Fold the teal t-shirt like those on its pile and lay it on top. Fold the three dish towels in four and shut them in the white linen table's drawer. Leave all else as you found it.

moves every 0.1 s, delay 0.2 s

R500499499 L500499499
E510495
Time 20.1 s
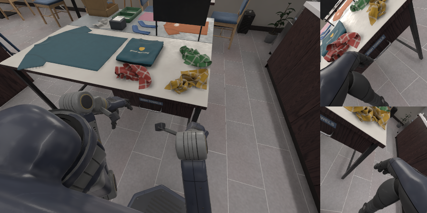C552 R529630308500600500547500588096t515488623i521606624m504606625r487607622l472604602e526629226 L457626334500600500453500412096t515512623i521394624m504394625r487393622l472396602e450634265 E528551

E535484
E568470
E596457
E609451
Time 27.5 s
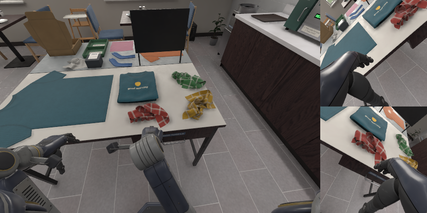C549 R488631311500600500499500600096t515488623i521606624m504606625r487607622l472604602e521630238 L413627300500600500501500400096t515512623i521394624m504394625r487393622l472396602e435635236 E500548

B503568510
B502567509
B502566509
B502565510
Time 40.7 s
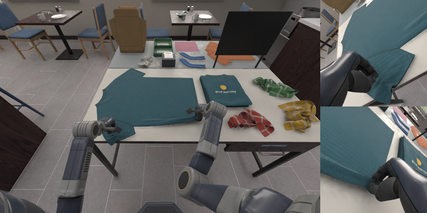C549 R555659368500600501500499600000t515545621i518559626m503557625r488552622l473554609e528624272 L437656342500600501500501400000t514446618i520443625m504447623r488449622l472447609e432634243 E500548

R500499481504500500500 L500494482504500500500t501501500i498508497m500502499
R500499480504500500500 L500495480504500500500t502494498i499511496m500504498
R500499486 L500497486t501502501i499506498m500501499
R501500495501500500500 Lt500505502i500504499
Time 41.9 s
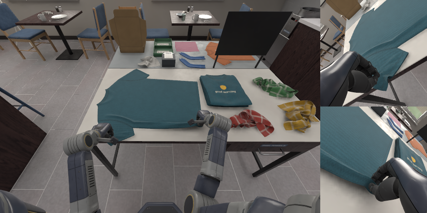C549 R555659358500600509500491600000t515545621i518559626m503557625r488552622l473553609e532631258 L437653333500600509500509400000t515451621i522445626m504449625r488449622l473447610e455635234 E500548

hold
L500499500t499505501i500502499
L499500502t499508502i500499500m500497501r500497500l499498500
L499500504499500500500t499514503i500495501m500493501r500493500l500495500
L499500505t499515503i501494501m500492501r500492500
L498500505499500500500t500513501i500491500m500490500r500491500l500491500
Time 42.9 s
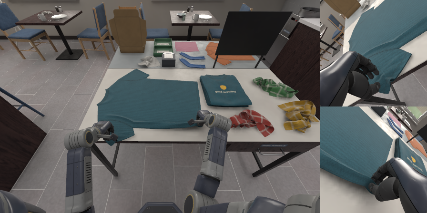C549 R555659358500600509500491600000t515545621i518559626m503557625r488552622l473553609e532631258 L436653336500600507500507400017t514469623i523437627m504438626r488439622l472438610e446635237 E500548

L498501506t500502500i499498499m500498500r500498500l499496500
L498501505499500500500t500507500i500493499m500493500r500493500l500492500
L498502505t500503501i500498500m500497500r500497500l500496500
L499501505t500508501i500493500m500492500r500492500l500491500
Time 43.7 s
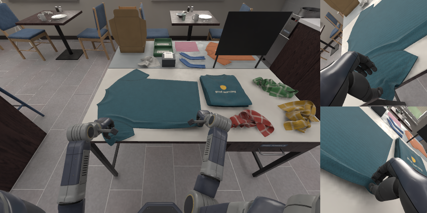C549 R555659358500600509500491600000t515545621i518559626m503557625r488552622l473553609e532631258 L434654341500600505500505400040t514481625i521426626m504426626r488425622l472423610e434634242 E500548

L498502505t500502500i500498500m500498500r500498500l500498500
L498503505499500500500t500509500i500491500m500491500r500491500l500492500
L498503505
L498504505
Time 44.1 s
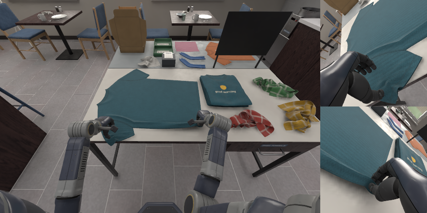C549 R555659358500600509500491600000t515545621i518559626m503557625r488552622l473553609e532631258 L433656344500600503500503400054t515488625i521419626m504419626r488418622l473417609e430633244 E500548

L498506505l500499500
L498508505l500499500
L498509505
L499510502
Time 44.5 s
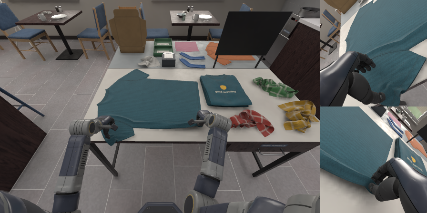C549 R555659358500600509500491600000t515545621i518559626m503557625r488552622l473553609e532631258 L432658346500600502500502400066t515494625i521413626m504413626r488412622l472411609e428633246 E500548

L500510500
L500508499
L500505499
L500503499t500497500i500501500m500501500r500505500l500505500
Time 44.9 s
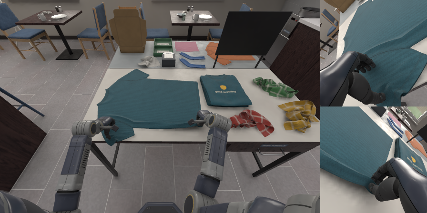C549 R555659358500600509500491600000t515545621i518559626m503557625r488552622l473553609e532631257 L431663348500600502500502400067t515494625i521412626m504413626r488412622l472410609e428633246 E500548

Lt500491500i500504500m500503499
Lt501485499i499507500m500505499
Lr500503500l500501500
Lt501491499i500504499m500504500r500505500l500504500
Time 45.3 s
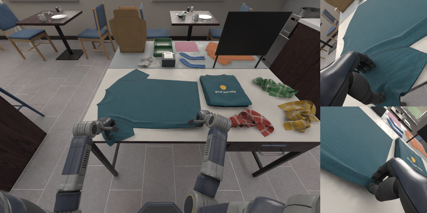C549 R554659359500600510500490600000t515545621i518559626m503557625r488552622l473553609e532631258 L431664348500600502500502400065t515493625i521414626m504414625r488415622l472415609e428633246 E500548

Li500504499m500505500r500507500l500507500
L501502499t500499500m500505500r500507500l500507500
Lm500504500r500506500l500505500
Lm500503500l500503500
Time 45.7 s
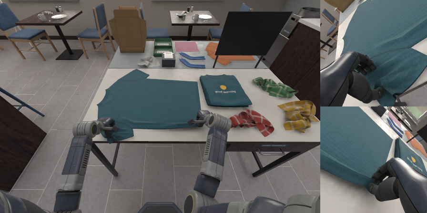C549 R555659359500600509500491600000t515545621i518559626m503557625r488552622l473553609e532631258 L431664348500600502500502400048t515482624i521419625m504418625r488420622l472418609e428633246 E500548

Lt500501500m500501500r500501500l501500500
Lt500505501i500497501m500496501r500494500l501496500
Lt500508501i500494501m500493501r500489500l501493500
Lt500509500i500494500m500493500r500489500l500490500
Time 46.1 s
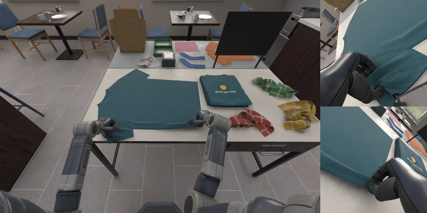C549 R555659359500600509500491600000t515545621i518559626m503557625r488552622l473553609e532631258 L431664348500600502500502400045t515482624i521422625m504423625r488426622l473424609e428633246 E500548

Lt501509500m500494500
Lt501508500m501496500
Lt501506500m501497500
Lt501502500i500502500m501500500r500501500l500502500
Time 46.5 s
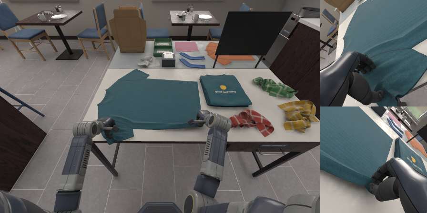C549 R555659358500600509500491600000t515545621i518559626m503557625r488552622l473553609e532631258 L431664348500600502500502400058t514489624i521416625m504416625r488415622l473413609e428633246 E500548

Lt501494500m500501500r500506500l500506500
Lt501486500i500506500m500503500
Lt501480499i500508500m500505500
L501502499500500500500t501481498i500508500m500505500r500503500l500501500
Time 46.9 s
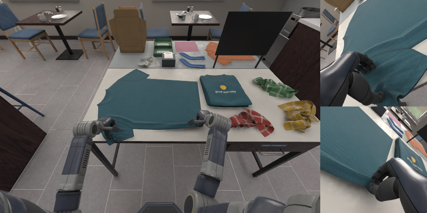C549 R555659358500600509500491600000t515545621i518559626m503557625r488552622l473553609e532631258 L431664348500600502500502400060t515491624i521417625m504414625r488418622l473417609e428633246 E500548

Lt501485497i500508499m500507499r500505500l500504500
Lt501494499m500506499r500507500l500506500
Lt500501501i500504500m500505500r500507500l500507500
Lt500505502i500501501r500505500l500505500
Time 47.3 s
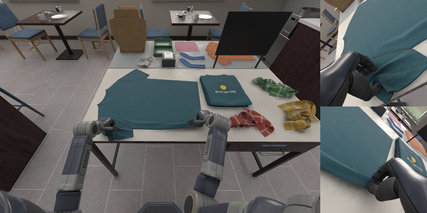C549 R555659358500600509500491600000t515545621i518559626m503557625r488552622l473553609e532631258 L431664348500600502500502400031t516470622i521426625m505421625r488423622l473421609e428633246 E500548

L500501498r500503500l500504500
Lt500504501r500501500l500501500
Lt499507501i500498500m499499500r500497500l500497500
Lt499511501i500496500m499498500r500493500l500493500
Lt500511501i500495500l500493500
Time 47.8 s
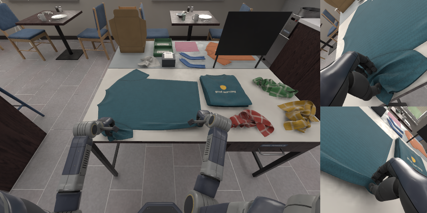C549 R555659358500600510500490600000t515545621i518559626m503557625r488552622l473553609e532631258 L431664348500600502500502400031t516472623i521427625m505425625r488429622l472428609e429633246 E500548

Lt500510501
Lt500509501i500497500
hold
Lt501507500i500499500
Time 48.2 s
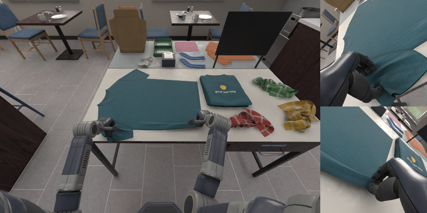C549 R555659358500600509500491600000t515545621i518559626m503557625r488552622l473553609e532631258 L431664348500600502500502400043t515481624i521423625m504423625r488423622l472420609e428633246 E500548

Lt501502500i500501500m500501500r500502500l500501500
Lt501495500i500502500r500505500l500505500
Lt501487499i500505500m500502500
Lt502481497i500508499m501503499
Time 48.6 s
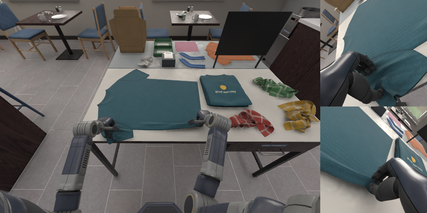C549 R555659358500600509500491600000t515545621i518559626m503557625r488552622l473553609e532631258 L431664348500600502500502400048t514485624i521422625m504423625r488423622l472420609e428633246 E500548

Lt502482497i500509499m501505500r500502500l500503500
Lt501487497i500508498m500506499r500504500l500504500
Li500507499m500505500r500505500l500505500
Lt499500501i500504500r500505500l500505500
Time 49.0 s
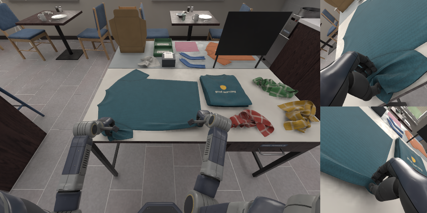C549 R555659358500600509500491600000t515545621i518559626m503557625r488552622l473553609e532631258 L431664348500600502500502400026t516469622i521429625m504426624r488427622l472425609e428633246 E500548

Lt499505502i500501501r500504500l500504500
hold
Lt500506502i500499501m500500501r500500499l501500500
Lt500506502i500498501m500499501l500499500
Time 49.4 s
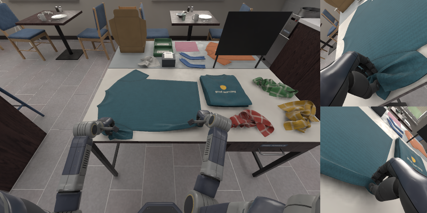C549 R555659358500600509500491600000t515545621i518559626m503557625r488552622l473553609e532631258 L431664348500600502500502400018t516465622i521433624m504431624r488433622l472431609e429633246 E500548

Lt500500501i500501500r500502500l500502500
Lt500493499i500504499m500502500
Lt501486496i500508498m500504499l500503500
Lt501486496i500508498m500504499r500502500
Li500507498m500504499r500502500l500502500
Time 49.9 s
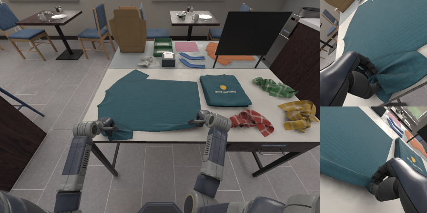C549 R555659358500600509500491600000t515545621i518559626m503557625r488552622l473553609e532631258 L431664348500600502500502400020t515467624i521434625m504431625r488435622l472433609e429633246 E500548

Li500505499r500502500l500502500
Lt500495498i500505499m500503500r500502500l500502500
Li500505499l500502500
Li500506499r500502500
Lm500502500
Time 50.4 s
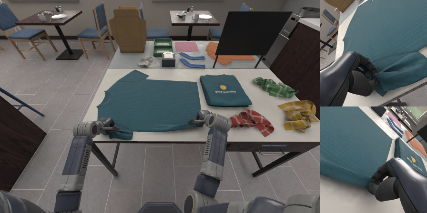C549 R555659358500600509500491600000t515545621i518559626m503557625r488552622l473553609e532631258 L431664348500600502500502400005t516457621i521439624m504436624r488438622l472437609e429633246 E500548

Lt501494498l500501500
Lr500501500
Li499506498m500502499r500501500l500501500
Lt500493497r500502500l500501500
hold
Lm500502500
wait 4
L500497498i500507498
L500493496e495499501
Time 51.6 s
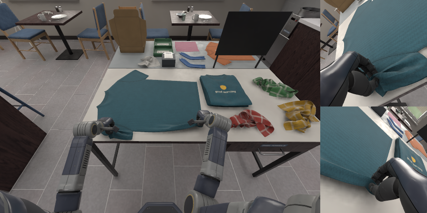C549 R555659358500600509500491600000t515545621i518559626m503557625r488552622l473553609e532631258 L431664348500600502500502400004t516458621i520440624m504438624r488442622l472439609e429633246 E500548

L500489495l501501500
L500486493t501492497
L501487491
L501490490501500500500
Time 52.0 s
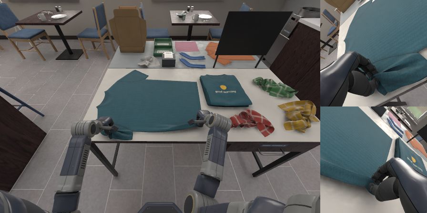C549 R555659358500600509500491600000t515545621i518559626m503557625r488552622l473553609e532631258 L431660347500600502500502400004t516458621i521440624m504438624r488442622l472440609e428633245 E500548

L500492489
L500493488502500500500
L500494486
L500494484502500501500
